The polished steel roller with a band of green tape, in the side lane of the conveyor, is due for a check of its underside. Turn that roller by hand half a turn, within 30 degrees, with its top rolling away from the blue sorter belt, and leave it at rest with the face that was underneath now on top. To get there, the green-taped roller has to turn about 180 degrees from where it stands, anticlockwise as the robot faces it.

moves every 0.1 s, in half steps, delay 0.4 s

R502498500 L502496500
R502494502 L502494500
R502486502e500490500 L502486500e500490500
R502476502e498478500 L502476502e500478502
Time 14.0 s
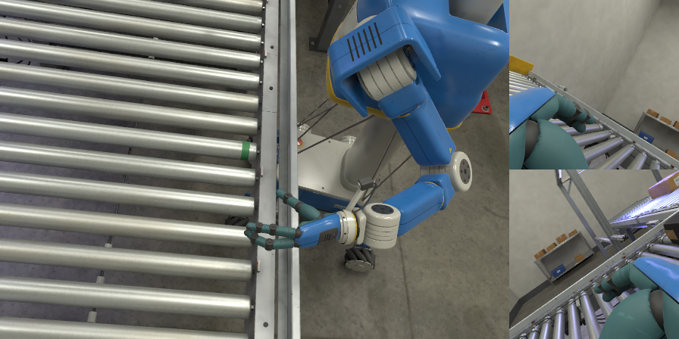C558 R497679487440524424421498562096t515488623i521606624m504606625e554613564 L537694345416523548553525581096t515512623i521394624m504394625e651717391

R502466500e496468499 L502466502e500468502
R502458502e500460500 L502458502e500460500
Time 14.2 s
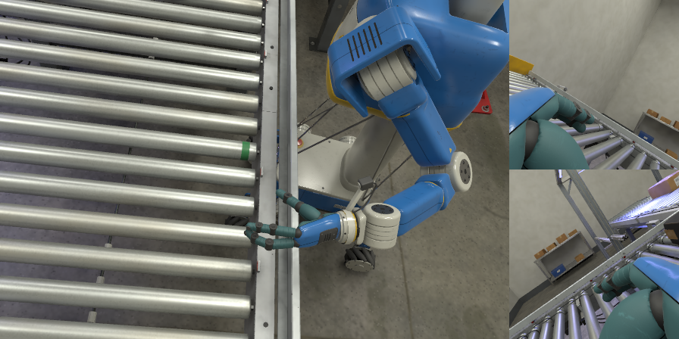C558 R497679487440524424421498562096t515488623i521606624m504606625e554613564 L537694344416523548553525581096t515512623i521394624m504394625e651716391

R502448502e506452501 L502446500e503454496
R504444503e508450501 L504444501e503452494
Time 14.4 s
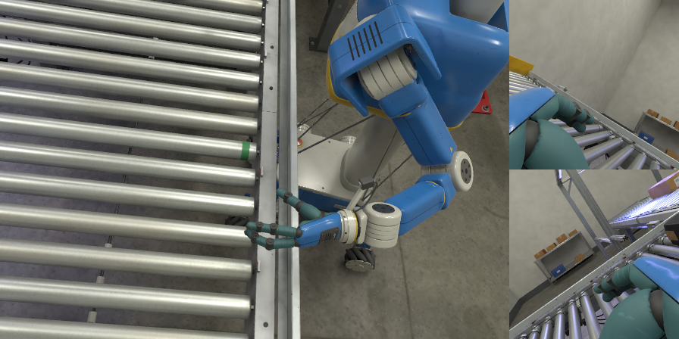C558 R497677487440524424421498562096t515488623i521606624m504606625e555612564 L537692344416523548553525581096t515512623i521394624m504394625e651716390

R504446501e506454501 L504448503e503454496
R502456500e500460500 L502456502e500458500
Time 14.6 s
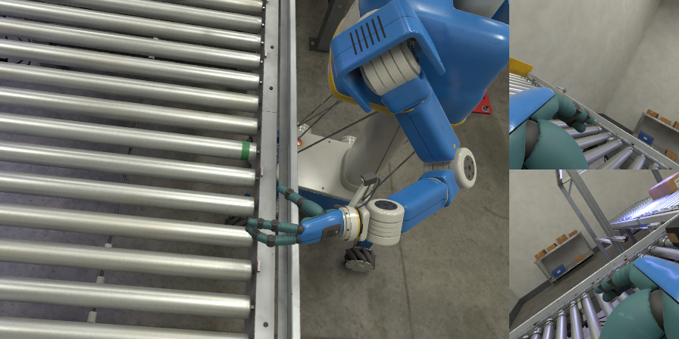C558 R497674487440524424421498562096t515488623i521606624m504606625e555609564 L537688345416523548553525581096t515512623i521394624m504394625e651712391

R502458500e498460500 L500456502e498460500
R502458500e498458500 L500456500e498460500
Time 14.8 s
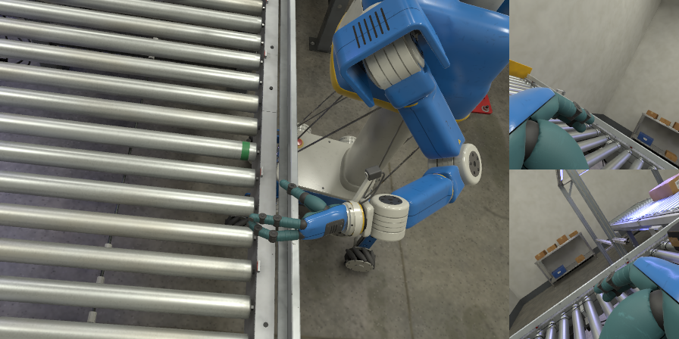C558 R497668487440524424421498562096t515488623i521606624m504606625e555604564 L537683344416523548553525581096t515512623i521394624m504394625e651707390

R502454500e500456500 L502454500e500458500
R502456502e498458500 L504456503e500458502
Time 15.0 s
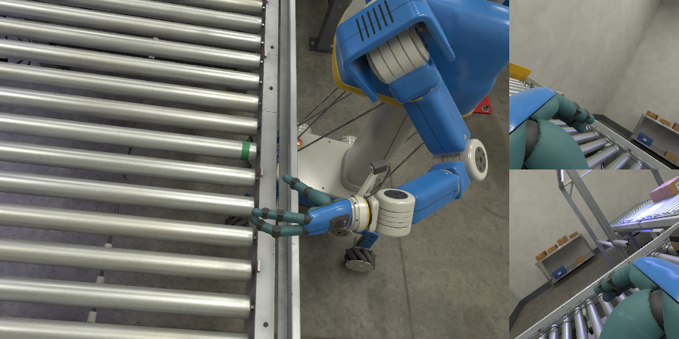C558 R497663487440524424421498562096t515488623i521606624m504606625e556598564 L537678345416523548553525581096t515512623i521394624m504394625e652702390

R502456502e498458500 L504456503e500458502
R502456502e500458500 L502454502e500458500
